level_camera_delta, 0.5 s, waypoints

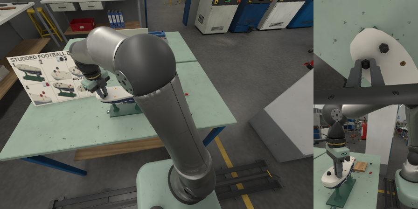R -270 452 409, 0 100 0, 50 0 87, 15. Camera 632, 0 79 61, 100 0 0

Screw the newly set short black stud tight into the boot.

R500500500500626500485
